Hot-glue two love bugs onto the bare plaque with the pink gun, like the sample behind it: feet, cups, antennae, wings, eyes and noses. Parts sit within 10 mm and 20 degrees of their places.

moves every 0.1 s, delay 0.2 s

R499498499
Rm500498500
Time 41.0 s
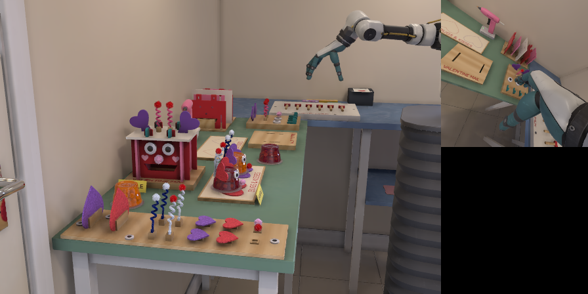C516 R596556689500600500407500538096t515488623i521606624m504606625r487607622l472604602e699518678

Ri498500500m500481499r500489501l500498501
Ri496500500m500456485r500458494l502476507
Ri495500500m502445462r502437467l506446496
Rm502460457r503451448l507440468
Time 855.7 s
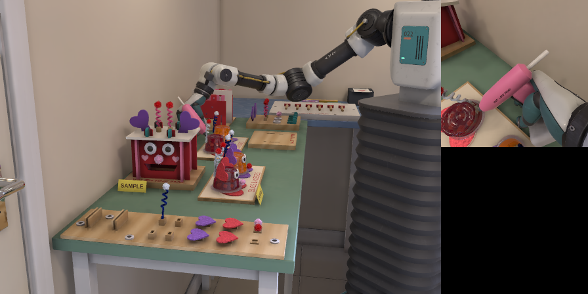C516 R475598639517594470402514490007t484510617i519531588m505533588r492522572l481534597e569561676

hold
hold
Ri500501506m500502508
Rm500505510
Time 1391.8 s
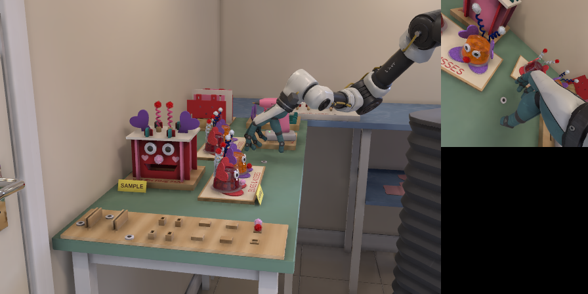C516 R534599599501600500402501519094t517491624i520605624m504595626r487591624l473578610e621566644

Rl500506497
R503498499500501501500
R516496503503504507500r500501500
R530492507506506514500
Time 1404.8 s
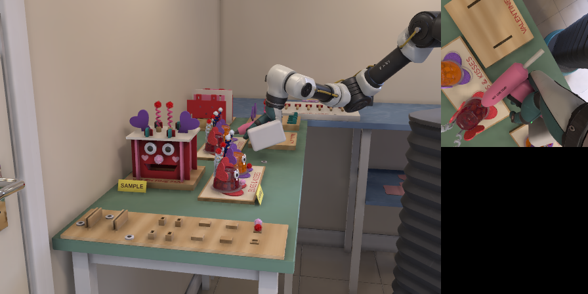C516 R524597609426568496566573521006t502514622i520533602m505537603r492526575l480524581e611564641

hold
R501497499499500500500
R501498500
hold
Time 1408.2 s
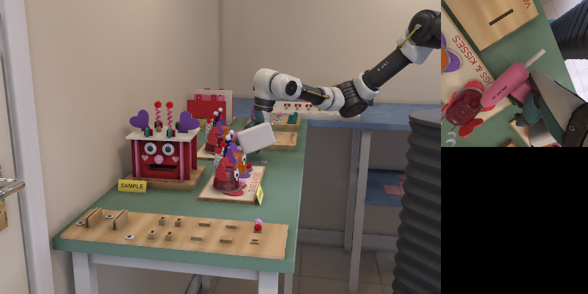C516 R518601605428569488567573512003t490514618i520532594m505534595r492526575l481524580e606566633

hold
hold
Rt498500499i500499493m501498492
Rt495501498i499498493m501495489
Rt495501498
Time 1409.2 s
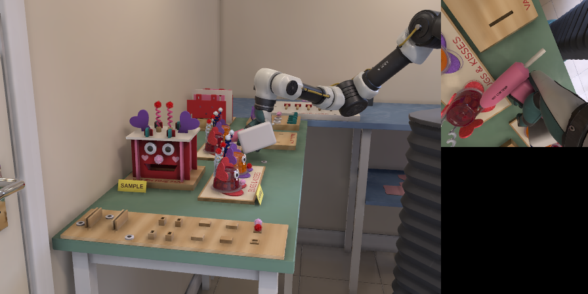C516 R518601605428569488567573512001t487515617i519531591m505532591r492525574l480523578e607566634

hold
Ri500499494m500497490
Rm500496489
hold
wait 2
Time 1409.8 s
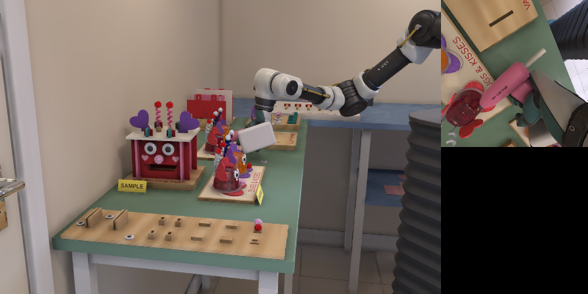C516 R518601605428569488567573512002t488515617i519531588m505532589r492525574l480523578e607566634

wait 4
R502496501
R502494503
R502492503
R500490500
R500491498
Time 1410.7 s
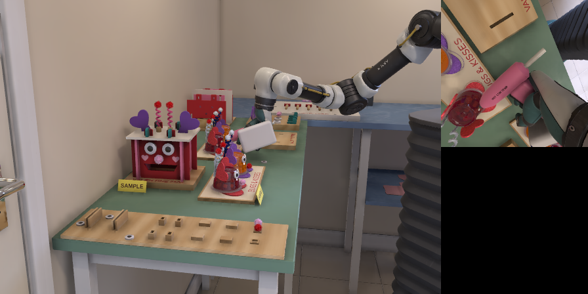C516 R518600606428569488568573512002t488515617i519531588m505532589r492525574l480523578e607565636

R500493498
hold
hold
R501498499
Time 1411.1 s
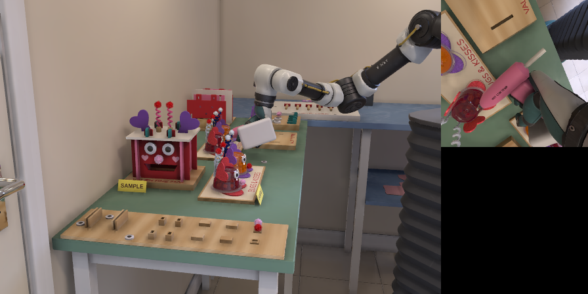C516 R518598606428569488567573512002t488515617i519531588m505532589r492525574l480523578e606564636

Ri500501506m500502508
Rm500505510
Ri500502506m500508512
Rt498500499i500501505m500507510
Ri500500504m500500505
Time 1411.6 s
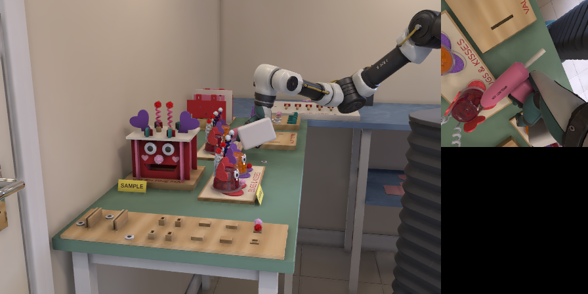C516 R518598606428569488567573512003t488515617i519533595m505534596r492526575l480524579e606564636

Rt496501498i501498503m500496501
Ri500499502m500495498
hold
hold
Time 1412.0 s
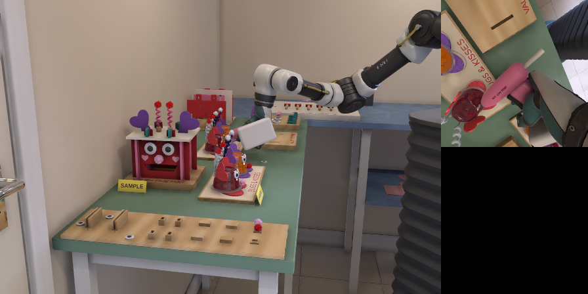C516 R518598606428569488567573512005t486515616i520533601m505538604r492526575l480524579e606564636

hold
R507493502
R514488509503500501500
R521482527520495509500
R526479545537490517500
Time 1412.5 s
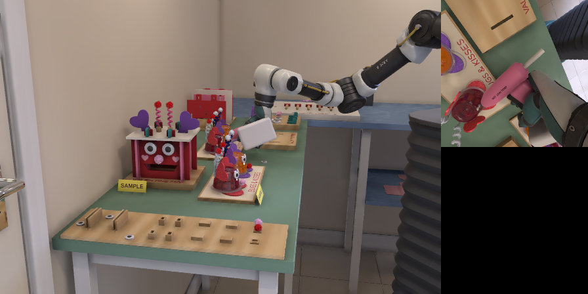C516 R518598606428569488568573512003t484516615i519533602m505535603r492526575l480524579e606563637

R527478556549487521500
R526477561552489521500
R524479560552492518500
R522481559551493516500
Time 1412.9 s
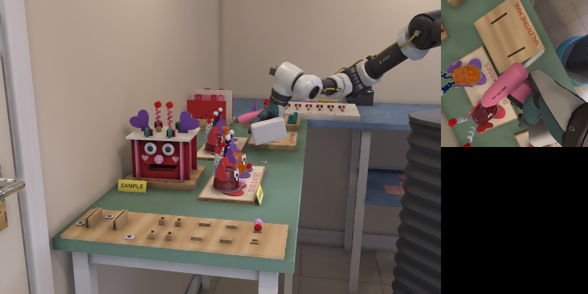C516 R527590624415553508548569554003t484516615i519533602m505535603r492526575l480524579e618552654

R521485557551494514500
R520491552549494512500
R520500544547495510500
R517506534540495508500
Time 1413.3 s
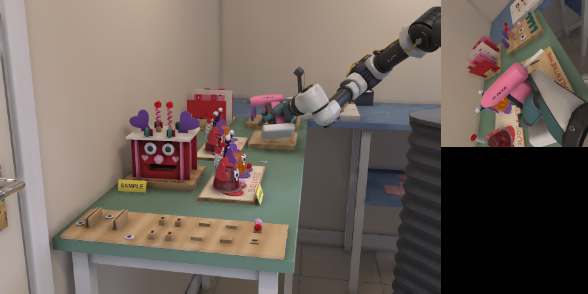C516 R534583644406526523531535589003t484516615i519533602m505535603r492526575l480524579e628549660

R511511519526496505500
R504511506
R501507499502500500500
hold
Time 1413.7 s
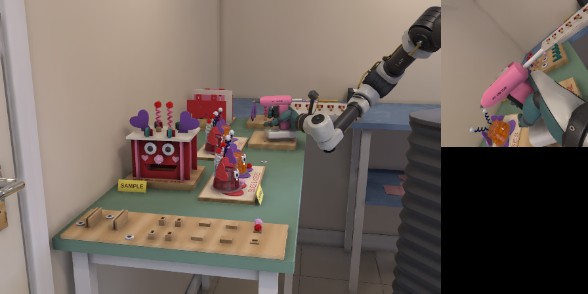C516 R540585659403502523523488597003t484516615i519533602m505535603r492526575l480524579e641557658

hold
hold
R500501499i500500499r500500498l500499498
Ri500500499r500500499l500500499
Rt500498500i500501501m500501501r500501501l499501501
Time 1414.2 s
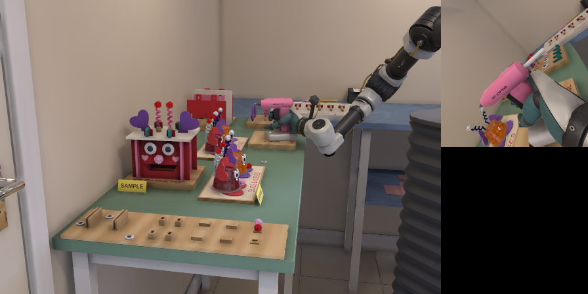C516 R540586659403503523523487596003t484516615i519532601m505535603r492526576l480524579e641557657

Rt499496500i500503502m500504501r499503501l499502502
Rt502492502i501510508m500510506r498506506l499506507
Rt512481507i502536521m499536517r496539537l501533528
R505499497t518484508i501538521m500541519r494567541l498560527
R523496492t517490505i501532513m499531511r497553529l497554516
R543494488t518496502i500525503m498522504r500526507l496532500
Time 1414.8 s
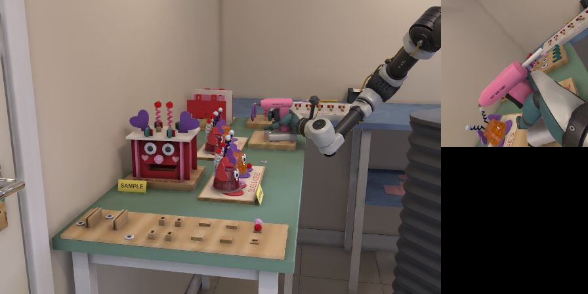C516 R540586659403503523523487597042t491501621i521556619m506559617r489547604l479545603e641558657

R555492485t514500501i500517500m499514502r501506501l497511497
R551491486t509504501i500512500m499510502l497506498
R532493491t504506500i500505500r500503501l498506498
Ri500502500m500502500r500502500
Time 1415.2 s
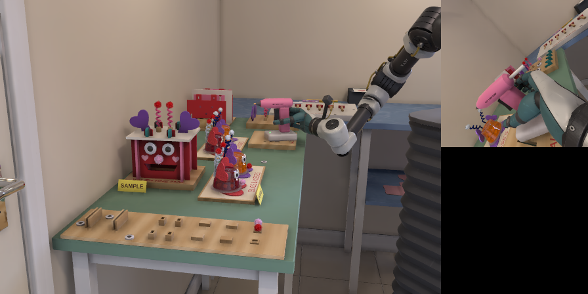C516 R553585655403503523523487596077t511495624i521587626m504588624r488589621l475588609e648553660

Rt501502500
Rr500501500l499503499
hold
Ri499502500m500498500
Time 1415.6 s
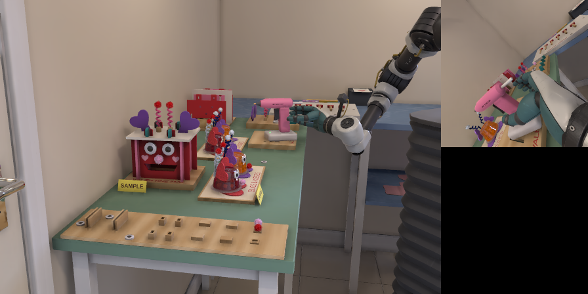C516 R561584653403503524523487596076t515501624i521592626m504592625r487592621l473592608e652551661

Rt500496500i498506500m500482495r500489499l500497501
R500499498t500491500i496510500m501461479r501467489l503475502
Rt500489499i495511498m502460461r502452465l506451487
Rt500491498m502473461r502462451l506451460
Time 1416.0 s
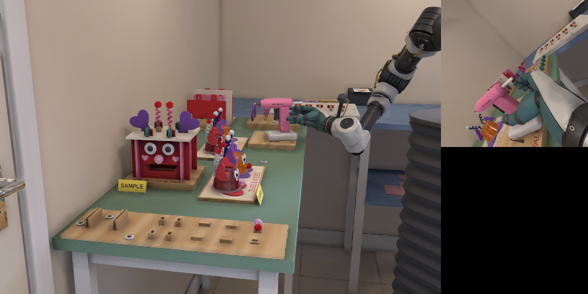C516 R562584653403503524523487596075t515500624i520594626m504586624r487590621l472593608e652551661

Rl504474454
Rl501495470
Rm500499494l500502490
Rm500500495r500500498l501500497
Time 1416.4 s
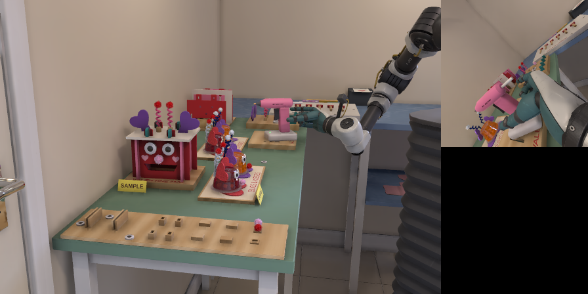C516 R561584653403503524523487596071t515488623i516605624m506544581r490540574l479537573e652551661

R500499493496502501500t500513502i499488502r500501496l500501497
R502502473480511503500t500517500i499482498l500501497
R503505450462519506500t500516497i500485496
R494507436449522507500t500511491i500487486
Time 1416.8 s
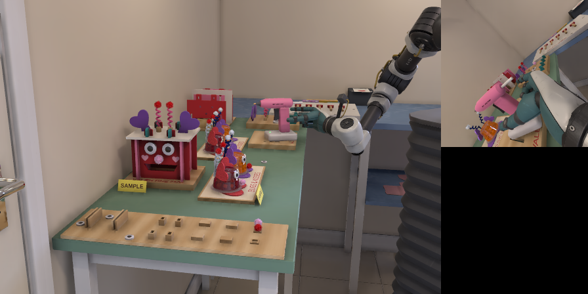C516 R562584652403503525525491596061t515494624i515598625m506544575r490540567l479539561e654556658

R481509434445519507500t501512484i501489485
R467511442444516507500t501510487i501490489
R459513452446514508500t501511491i502490495
R456513461449514509500t500503498i501498498
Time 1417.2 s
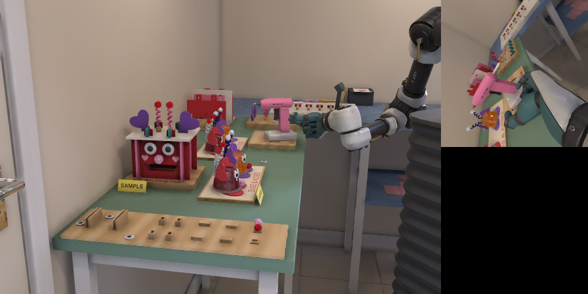C516 R560587634411515543545543578035t516511615i515579612m506544574r490540566l479539560e653580634

R458510464450519508500t501512496i502490496m500500497r500500497l500500498
R461506464451524505500t500503500i500498501m500499500r501500500l501500500
R467505464455529497500m500500501r500500501l500500501
R473507466458533489500t500498501i499501502l500500501
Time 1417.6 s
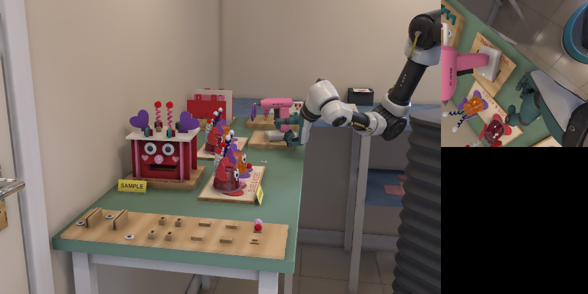C516 R543594615419539543548587512017t517524606i518568605m506544573r490540565l479539559e627581626

R479509470461534482500t501506498i501493497m500500498r500500499l500500499
R484511478464532477500t500501500i500501500m499500500r500500499l501500500
R488513484465529474500r500500501
R492515491465527472500i499504502m500500501r500500501l500500501
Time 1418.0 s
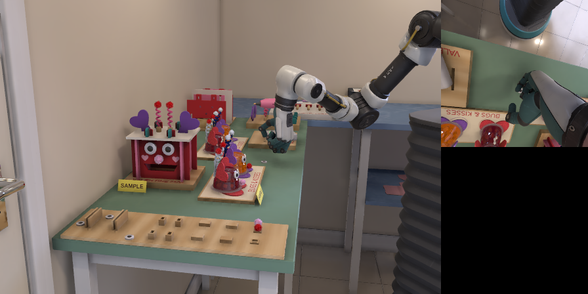C516 R534598602446573542551568448013t517526606i518565606m506544573r490540566l479539559e607570629

R496517496463527471500t500499500i500501500
R499518500465525474500
R500517502478517483500
R501514503491508493500
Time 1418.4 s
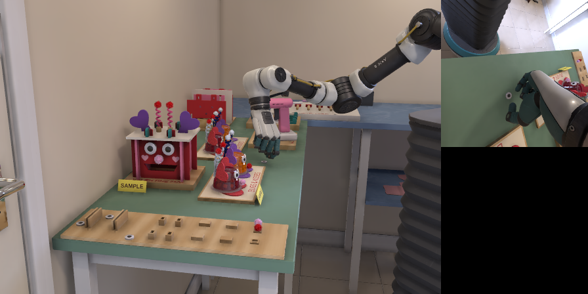C516 R532605597484597518544524414017t516524607i517570608m506544574r490540566l479539560e600562633

R502510501
R502507501
hold
hold
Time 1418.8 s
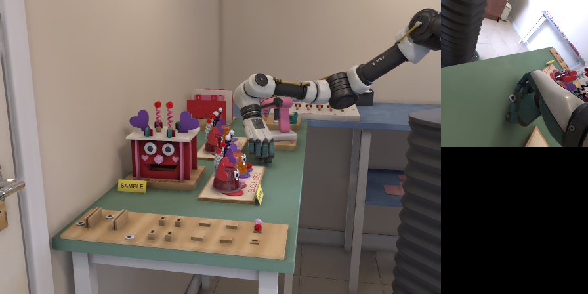C516 R533611597500600500532500405017t517524606i517570607m506544574r490540566l479539560e599560634

R500500501t501502500i500498501
R500501500t501512500i501489501
R500501500
Rt500504500i500500501
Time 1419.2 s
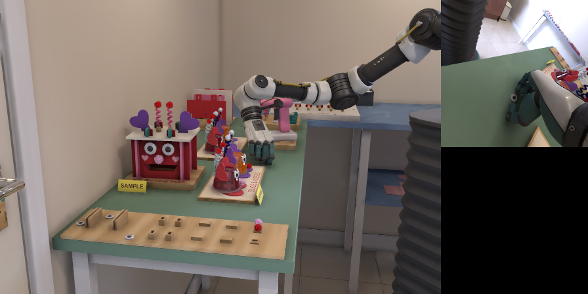C516 R533611597500600500532500405015t517526606i517568607m506544574r490540566l479539560e599560633

Rt500498499i500501499m500500499r500500498l500500499
R501501501500500500500t500499499i500499499m500500497r500500497l500500497
Rt500500499r500500497l501500497
R501499500t500502499i500497499m500500497r500500497
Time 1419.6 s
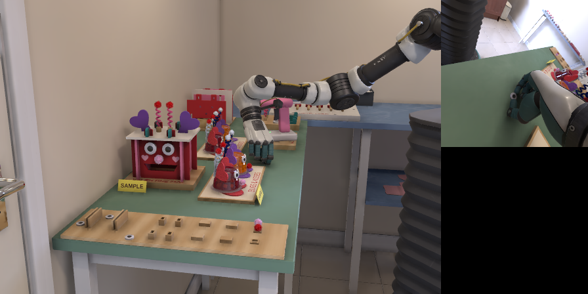C516 R533611597500600500532500405005t517533606i518563607m506543574r490540566l479539560e599560633

R501495500i500497500m500500497r500500497l501501498
R499490501503500503500m500500497l500500498
R489486503513502515500t500502500i500497500r500501498l500501498
R478484506523504530500t501504499i501496499m500501498l500501498
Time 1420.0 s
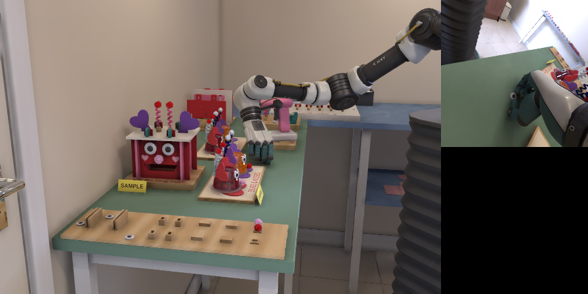C516 R532611597500600500532500405004t517533605i518561606m506544570r490540562l479539556e599560633

R472483509526506540500t501505499i501495498m500501498r500501498
R471482513523506543500t501506498i501495498m500500497r499501498l500501498
R471484516520505544500i501494497m500500497r499501498
R470485519519504544500t500506497r500501498l500501498
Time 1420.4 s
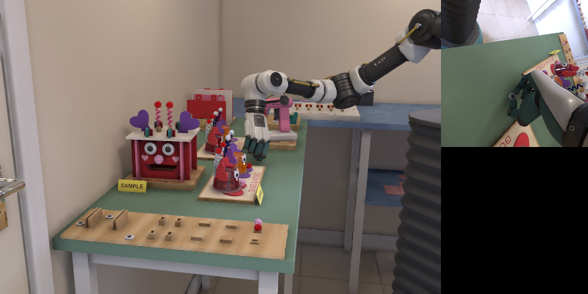C516 R524606600471593523523530408004t518533606i518560607m506544567r490541560l479541554e604560638

R470487521517503543500m500501498r500501498
R470488522517503540500r500501498
R471490521517504535500
R477494516514503525500
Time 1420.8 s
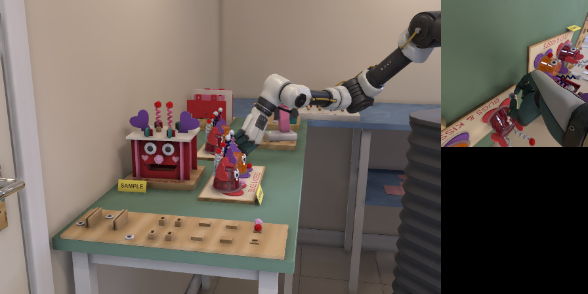C516 R510599609427550546488558419004t518533606i518560607m506545563r490542557l478542552e617568640

R485499510508502513500
R492501505
R497500502
hold
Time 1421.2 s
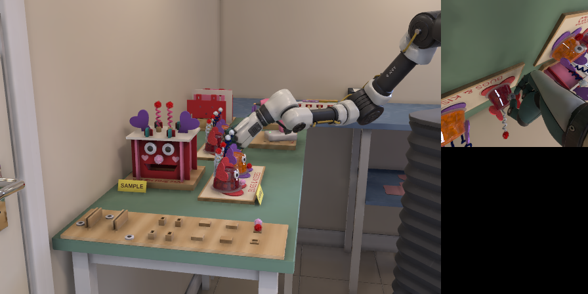C516 R502596615418521554469563428004t518533606i518560607m506545563r490543556l478542551e619573635

hold
R501499500i501495498l500500499
R499498502t500504498
R498498503i500496499
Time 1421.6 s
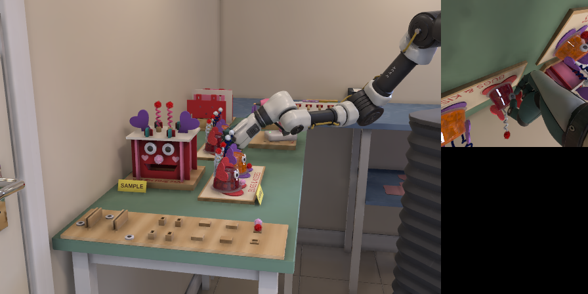C516 R501596615418520554468563429004t518533606i518560607m506545563r490543556l478542551e619574634

R497498503t500503499i500497499m500500501r500500501l501499501
R498499502m500499502r500500502l501499502
Rt500502499m500499503r500499502l501499502
Ri500498499m500499503r500499502l500499502
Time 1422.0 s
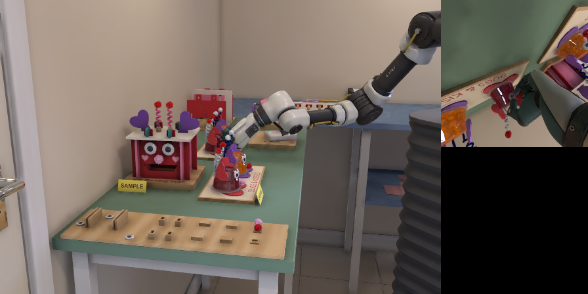C516 R500596616418520554468563429004t518533606i518560608m506545564r490543557l478541551e619573635

Rr500499502
Rm500500502l500500502
Rr500500501
Rr500500501
Rm500500501
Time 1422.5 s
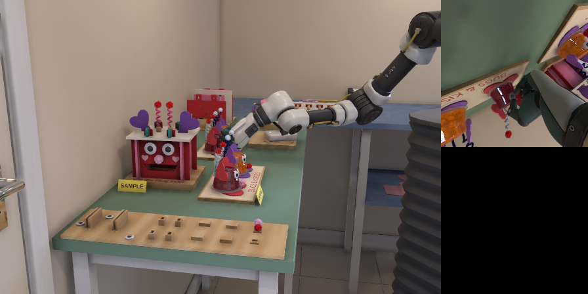C516 R500596617418520554468563429004t518533606i518560608m506544568r490541560l478541555e618573635

hold
Rr500500501
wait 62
R500498499
hold
hold
hold
hold
hold
hold
hold
hold
hold
hold
R501498499
hold
hold
hold
hold
hold
hold
hold
hold
hold
hold
R502498499
hold
hold
R501498499
hold
hold
hold
Rl501499501
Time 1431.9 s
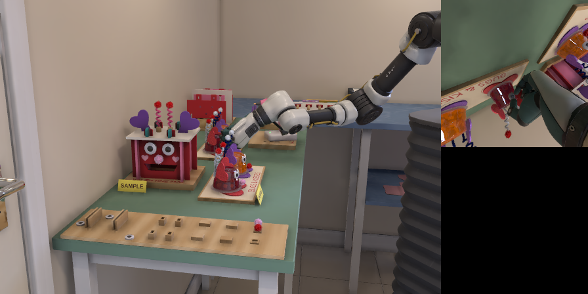C516 R500596616418520554468563429004t518534606i518561608m506544568r490541561l479540556e618573635

Rt500501500i500499500
Rt500499500i500501500l500501500
Rt500497500i500503500l500501499
Rt500495501i500505500
Rt500495501i499505500m500500503r500500502l500500501
Rt500497500m500500504l500498503
Rt500498500m500500504
Rm500500503r500500502l501499503
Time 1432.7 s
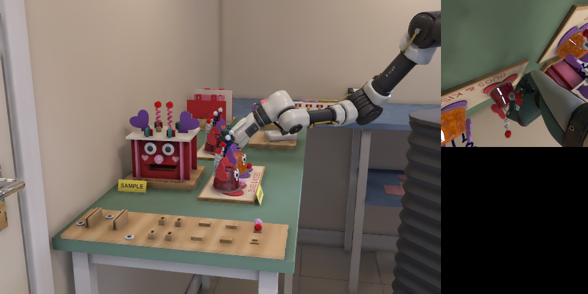C516 R500596616418520554468563429012t517528607i517566608m506544571r490541563l478540556e618573635

hold
Rr500500502
Rr500499501
hold
Rr500499501
R503497497
R510494492
R518490485
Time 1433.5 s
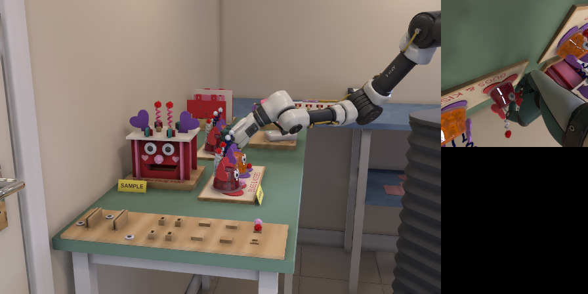C516 R500596616418520554468563429013t518527607i517567608m506544574r490540566l479539559e618573635

R527484480
R531481478
R529482481
R521486486
